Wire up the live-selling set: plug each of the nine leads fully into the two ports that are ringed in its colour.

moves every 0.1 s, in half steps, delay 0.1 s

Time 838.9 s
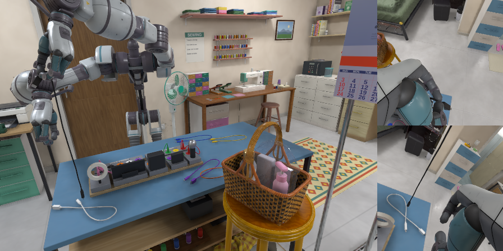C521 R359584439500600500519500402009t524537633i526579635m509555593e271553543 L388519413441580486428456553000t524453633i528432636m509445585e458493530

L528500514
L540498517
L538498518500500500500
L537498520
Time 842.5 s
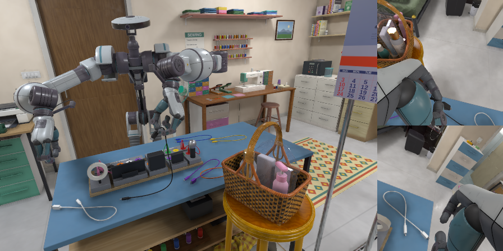C521 R362598431500600500519500402009t524537633i526579635m509555593e276559540 L466576434441580487428455553000t524453633i528432636m509445585e535524556

hold
hold
hold
hold
R503502500
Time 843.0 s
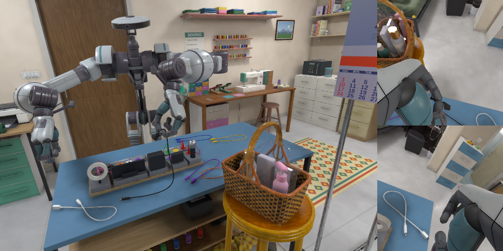C521 R362599431500600500519500402009t524537633i526579635m509555593e276559540 L467578435441580487428455553000t524453633i528432636m509445585e536525557

R517504500
R537506500
R566506499 L500500500
R589504496
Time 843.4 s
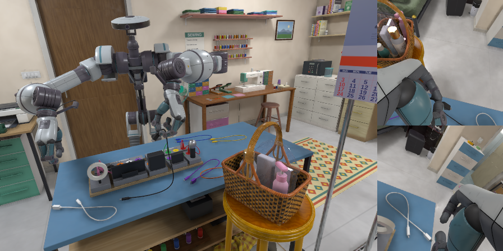C521 R366600431500600500519500402009t524537633i526579635m509555593e278560539 L467577435441580487428455553000t524453633i528432636m509445585e536525557

R612502496500500500500e572514453
R623502496e581510451
R629500496e589510451
R627504497500500500500e592512454
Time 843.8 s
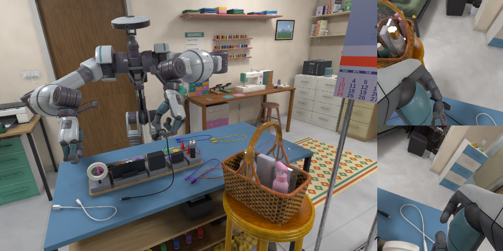C521 R389600431500600500519500402009t524537633i526579635m509555593e292562530 L467577435441580487428455553000t524453633i528432636m509445585e536525557

R624516497e593516461
R616538497e591522469
R593566497e575532485
R568594497e557542497
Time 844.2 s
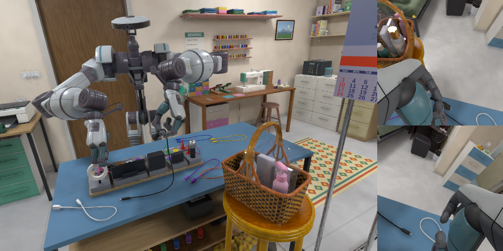C521 R413605430500600500519500402009t524537633i526579635m509555593e311566522 L467577435441580487428455553000t524453633i528432636m509445585e536525557

R541618502e538552510
R525622500e527554516
R511612500e518548518
R507596501499500499500e514540517
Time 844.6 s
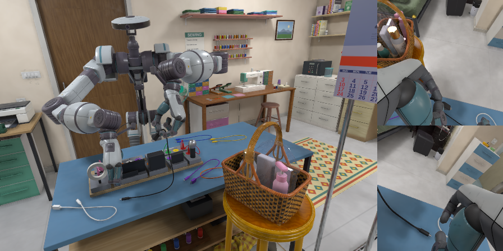C521 R422627430500600501519501402009t524537633i526579635m509555593e321575522 L467577435441580487428455553000t524453633i528432636m509445585e536525557

R501570501e507528513
R501544501
R500522500
R499506499
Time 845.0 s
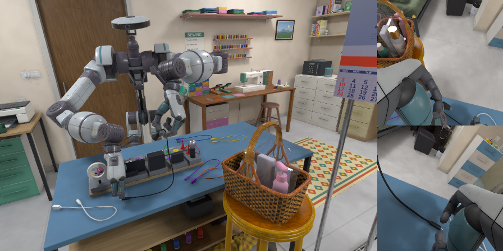C521 R423640430500600500519500402009t524537633i526579635m509555593e323581525 L467578435441580487428455553000t524453633i528432636m509445585e536525557

hold
hold
hold
R500502497
R501504496
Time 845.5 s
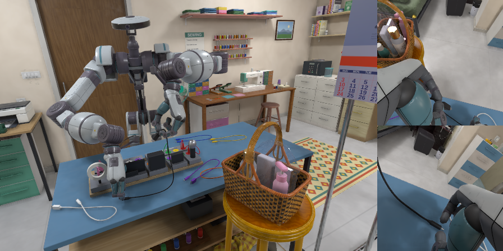C521 R423641430500600500519500402009t524537633i526579635m509555593e323581525 L467578435441580487428455553000t524453633i528432636m509445585e536525557

R501506493
R503506492
R501506490
R501506490
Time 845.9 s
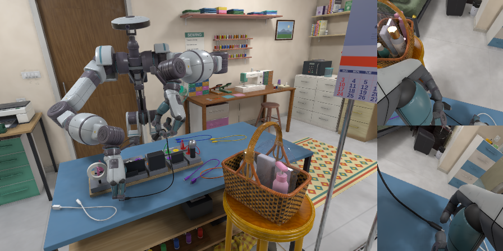C521 R423642428500600500519500402009t524537633i526579635m509555593e325581525 L467578435441580487428455553000t524453633i528432636m509445585e536525557

R500508492
R501508493
R501510496500498500500
R501510499
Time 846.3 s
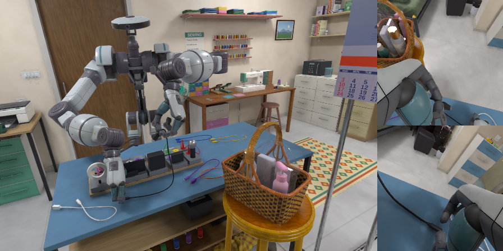C521 R423643427500600500519500402009t524537633i526579635m509555593e326582524 L467578435441580487428455553000t524453633i528432636m509445585e536525557

R500512500
R500510500
R500512500
R500512500
